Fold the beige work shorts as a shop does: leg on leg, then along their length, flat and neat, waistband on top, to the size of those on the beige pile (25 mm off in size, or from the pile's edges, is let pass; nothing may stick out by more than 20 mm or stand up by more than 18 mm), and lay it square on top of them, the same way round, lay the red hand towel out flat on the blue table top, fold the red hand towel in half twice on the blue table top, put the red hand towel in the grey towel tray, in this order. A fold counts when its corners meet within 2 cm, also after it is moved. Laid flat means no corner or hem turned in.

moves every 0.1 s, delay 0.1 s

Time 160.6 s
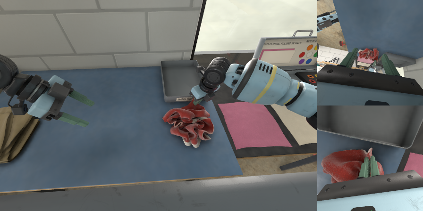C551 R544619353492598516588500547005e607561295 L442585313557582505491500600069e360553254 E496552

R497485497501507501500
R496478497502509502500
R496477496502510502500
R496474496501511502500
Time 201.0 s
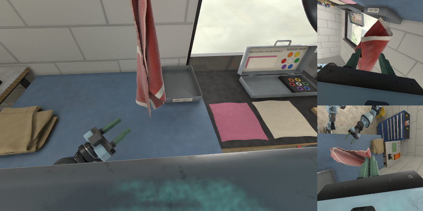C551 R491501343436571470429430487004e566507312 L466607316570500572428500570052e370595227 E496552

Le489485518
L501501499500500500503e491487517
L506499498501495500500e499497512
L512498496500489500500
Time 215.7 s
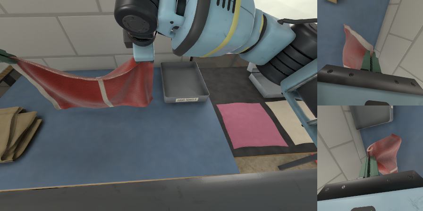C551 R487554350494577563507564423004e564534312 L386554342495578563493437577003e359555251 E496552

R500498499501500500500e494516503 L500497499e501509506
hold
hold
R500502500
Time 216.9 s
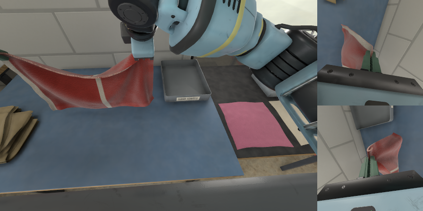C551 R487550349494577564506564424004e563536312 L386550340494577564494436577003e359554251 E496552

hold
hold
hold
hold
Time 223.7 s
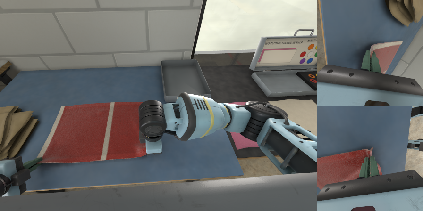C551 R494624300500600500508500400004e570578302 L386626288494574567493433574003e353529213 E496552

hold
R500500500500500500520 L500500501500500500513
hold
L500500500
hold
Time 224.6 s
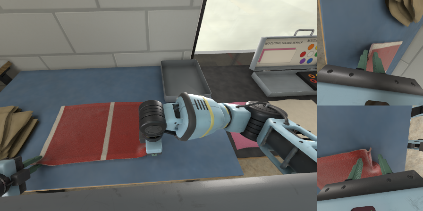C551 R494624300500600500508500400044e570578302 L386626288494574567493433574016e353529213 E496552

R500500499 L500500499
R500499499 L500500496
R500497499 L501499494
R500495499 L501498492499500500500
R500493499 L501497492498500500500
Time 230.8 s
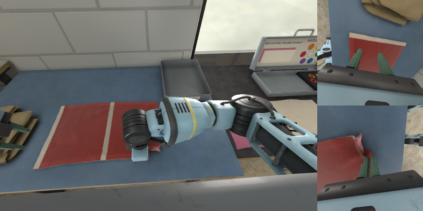C551 R484628295500600500509500400006e560574305 L385601298498598521492479597045e378484243 E496552

R500504500
R500502500501500500497
hold
R500501500500500500505
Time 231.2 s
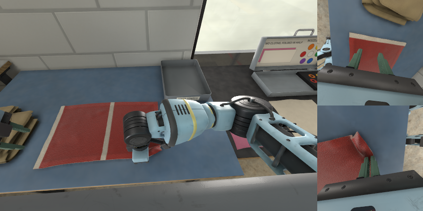C551 R484629295500600500509500400005e560575305 L385601299498598521492479597045e378485243 E496552

R500501500500500500507
hold
hold
R500500500500500500504
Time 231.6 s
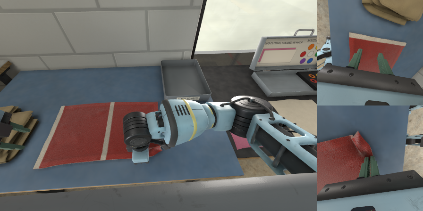C551 R484629295500600501509501400005e560575305 L385601298498598521492479597045e378484243 E496552

R500497500
R501492500499500499500e499493503
R501489500
R502487501500500500507
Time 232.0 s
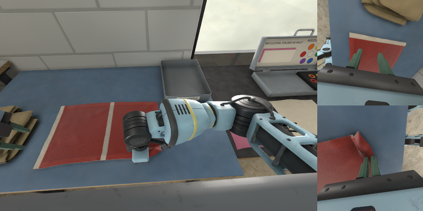C551 R484627295500600500509500400007e560574305 L385601298498598521492479597045e378484243 E496552

R506488502
R510489504500501500506
R512492506
R513495508500500500504
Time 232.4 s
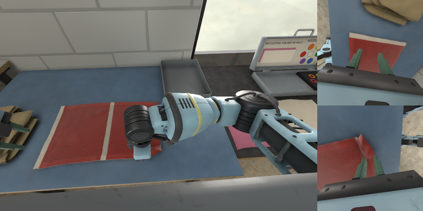C551 R486622296500600500508500400020e562571306 L385601298498598521492479597045e378484243 E496552

R513499508
R512500508499500500503
R510501507
R508502506500500500500
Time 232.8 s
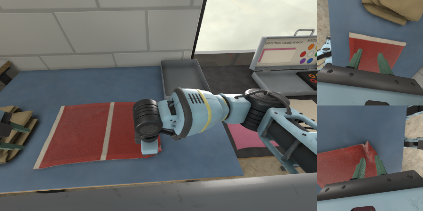C551 R492621299500600500508500400027e568570306 L385601298498598521492479597045e378485243 E496552

R505502504
hold
R500500500
hold
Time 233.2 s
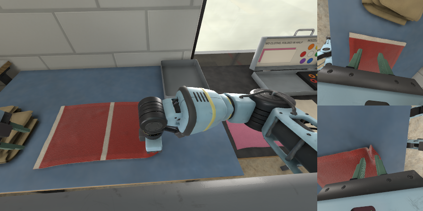C551 R494621301500600500508500400027e570570306 L385601298498598521492479597045e378484243 E496552

hold
R500503500
R500506500
R500509501
R501510501
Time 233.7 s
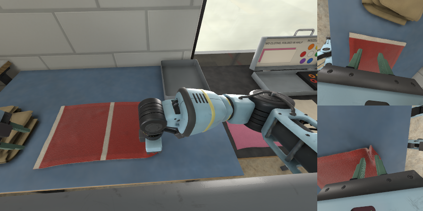C551 R494624301500600499508499400027e570571306 L385601298498598521492479597045e378484243 E496552

R501510501
R500509501501499500500
R500509501
R500508500
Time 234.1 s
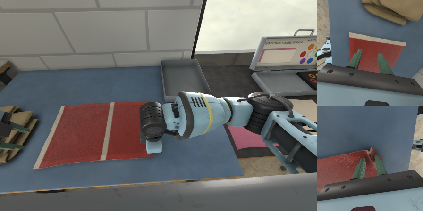C551 R494627301500600500509500400027e571572305 L385601298498598521492479597045e378484243 E496552

hold
hold
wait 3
R501502500500500500504
R501502499
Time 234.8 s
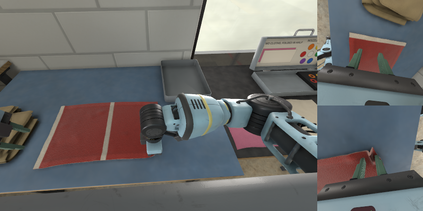C551 R494629301500600500509500400027e571573305 L385601298498598521492479597045e378484243 E496552

R500501498500500500508
R500501497
R500502497500500500504
R501502497
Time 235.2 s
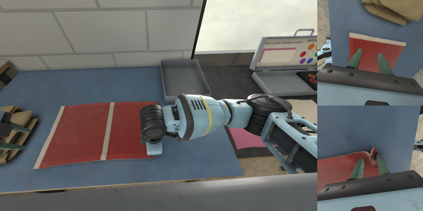C551 R494629300500600500509500400039e571573305 L385601298498598521492479597045e378484243 E496552

R501501497499500500505
R500502497
R500502497500500499504
R500501497
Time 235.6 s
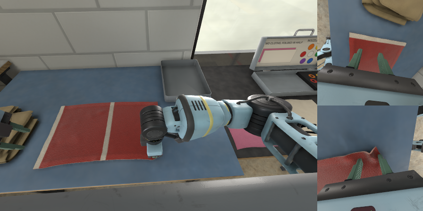C551 R494629299500600500509500400048e571574305 L385601298498598521492479597045e378485243 E496552

R500502497500500500505
R500502497
R501501497
hold
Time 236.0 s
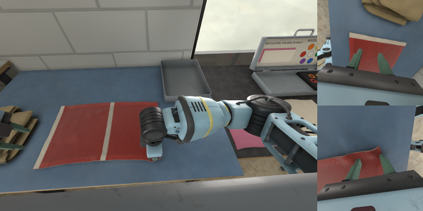C551 R495629298500600500509500400053e571574304 L385601298498598521492479597045e378484243 E496552

hold
hold
R500496500 L500500503499500500500
R500489500500500500497 L499500507498500500500e491509499
R499484501 L499500509497500500500e488512499
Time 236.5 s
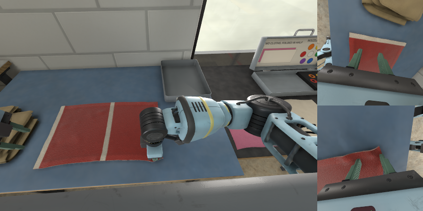C551 R495628298500600500509500400053e571574305 L385601299498598521492479597045e378485243 E496552

R499482502 L498500510497500500500e489513501
R500481504 L499500512497500500500e491513504
R500480507 L499501513497500499500e492513506
R500480513 L499501513496500499500e495511509
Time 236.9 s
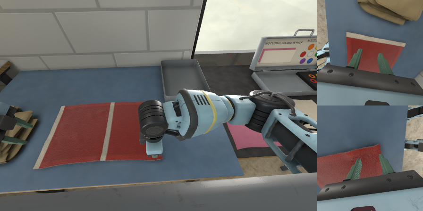C551 R495620299500600500509500400050e571569306 L385601304498599516492484598045e372492244 E496552

R499480518 L498500514496500500500e497510511
R500482521 L499500514496500500500e499509513
R499484523500500500497 L499501514496500499500e501508514
R499488524 L499503514496500499500e502508516
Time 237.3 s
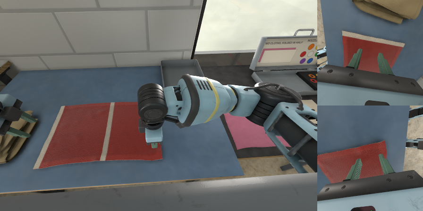C551 R494611307500600500509500400048e571563308 L384601310499600510492490599045e372495249 E496552

R499492523 L499504514496500500500e502508516
R499493523 L499505514497500500500
R499495522 L498507512497500500500
R498495521 L498507510497500500500
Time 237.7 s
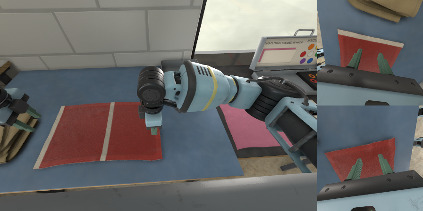C551 R494608316500600500509500400047e570561309 L384603315500600505491495600045e372498255 E496552

R498497520 L499506509498500500500
R499498518 L500505508498500500500
R499499514 L500505507498500500500
R500500508
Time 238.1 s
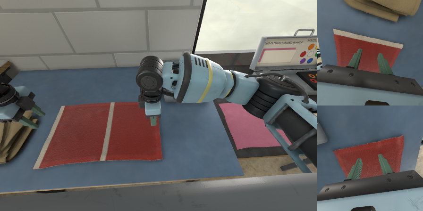C551 R493606325500600500509500400047e568559310 L383606319500600500491500600045e374502261 E496552

L500501501
R500500500
hold
R500501500 L500501500
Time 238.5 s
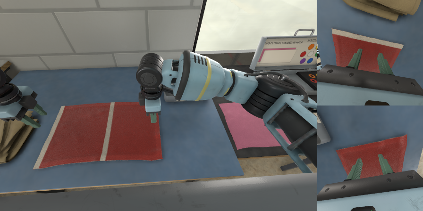C551 R493606326500600500509500400047e568559310 L383607320500600500492500600045e374502261 E496552

R500506500 L500506500
R500512499 L500512499
R500517499 L499517499
R500520500 L499520499
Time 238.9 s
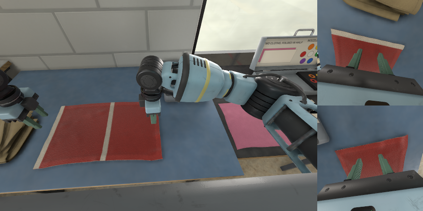C551 R493610326500600500509500400047e568561309 L383610320500600500492500600045e374505263 E496552

R500522500 L499523498
R500524499 L500524498
R500523499 L500522499e495516504
R500521499 L500521499e495515503
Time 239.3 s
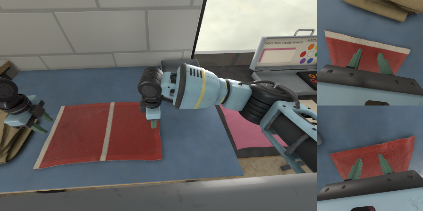C551 R493618326500600500509500400047e568565308 L383618319500600500492500600045e373509266 E496552

R499517499 L499519498e497513504
R500514499 L500514499501500499500e500508505
R500509500 L500508499
L500502500500500500500
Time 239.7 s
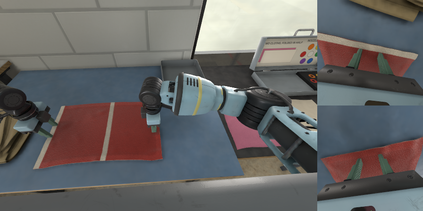C551 R493626326500600500508500400047e567569307 L383627319500600500492500600045e372514268 E496552

hold
L500500500
hold
R500501500 L500501500
R500503500 L500502500
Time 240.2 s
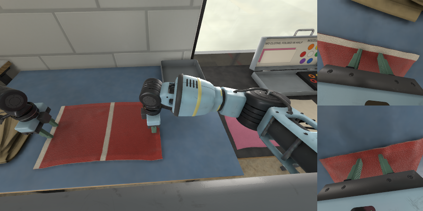C551 R493627326500600500508500400047e567569307 L383627319500600500492500600045e372515268 E496552

R500504500 L500503500
R500504500 L500503500
R500503500 L500503500
R500503500 L500503500
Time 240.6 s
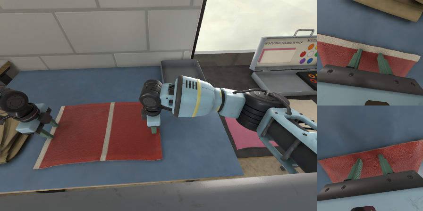C551 R493628326500600500508500400047e567570306 L383629319500600500492500600045e372515269 E496552

R500504500500500500497 L500504500
R500504500500500500490 L500503500500500500494
L500502500
hold
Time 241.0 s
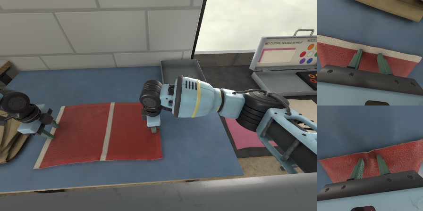C551 R493629326500600500508500400037e567570306 L383630319500600500492500600039e372516269 E496552

L500502500
R500504500499500500494 L500503500500500500492
R500503500
R500503500500500500500
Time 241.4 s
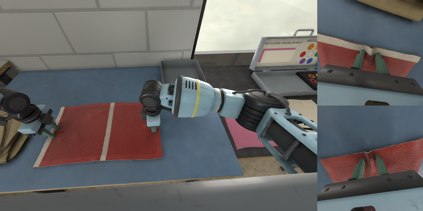C551 R493629326500600500509500400032e567570307 L383630319500600500492500600031e372516270 E496552

L500503500
R500504500500500500493 L500503500500500500494
hold
R501503500
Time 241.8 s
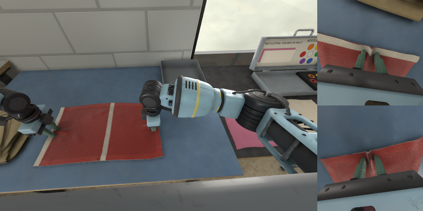C551 R493629326500600500509500400025e567570307 L383630319500600500492500600026e373516270 E496552

hold
R500503500500500500494 L500503500500500500493
hold
R500504500
hold
R501503500500500500493 L500503500500499500493
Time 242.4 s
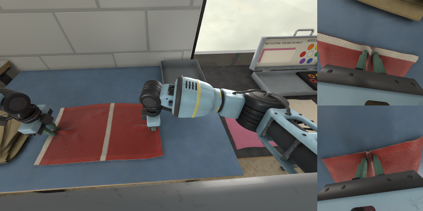C551 R493629326500600500509500400019e567570306 L383630319500600500492500600019e373516270 E496552

hold
R500504501499500499495 L499503500500500499496
hold
R500503500
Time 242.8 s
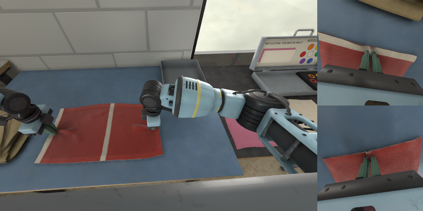C551 R493629326500600500509500400008e566570307 L383630319501600501492499600008e372517269 E496552

hold
hold
hold
hold
hold
L499504499
R500504500
hold
L499503499
hold
hold
R501503500
L499504499
hold
R500504500
hold
L499503499
hold
L499504499
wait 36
R500503500 L499503499
hold
R500502500
L499502499
hold
R500501500 L499501500
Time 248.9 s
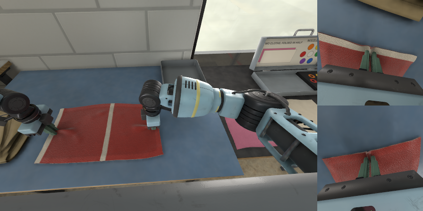C551 R493629326500600500509500400007e567570306 L383630319501600501492499600008e372516269 E496552

R501498501501501501500 L500499500499500501495
R501495501502501501495 L500495499500500501500
R500489500 L500488499501500501500
R500482500502500500500 L500482500502500501500
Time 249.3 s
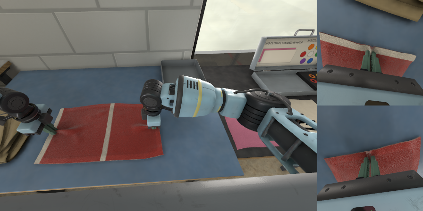C551 R493626326499600501508501400004e568569306 L383627318500600501491499600004e372514268 E496552

R500478501503500500500 L500479501503500501500
R500476503504500500500 L500476502503500500500
R500473507504500500500 L499473506504500500500
R499471512504500500500 L498471511504500500500e500486489
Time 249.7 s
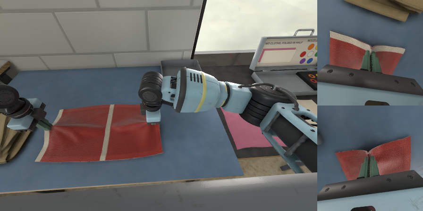C551 R493616327499600507508507401004e568564308 L383617320499600506492494599004e371508262 E496552

R499470515504500501500 L498470513504500500500
R499470515505500501500 L499470513504500500500
R499470515505500500500 L499470513505500501500
R499470514505500500500 L499470513505500501500
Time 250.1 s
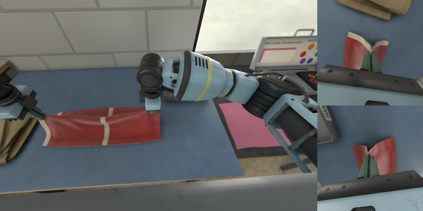C551 R493604333498599512508512401004e568559309 L382606325499599511491489599004e371504259 E496552

R499472513504500500500 L499472512504500500500
R499474513504500500500e498482503 L499474511504500500500e502491493
R499478511504500500500e498484502 L499477510503500500500e503491495
R499480510503500501500e498487502 L499479509503500501500
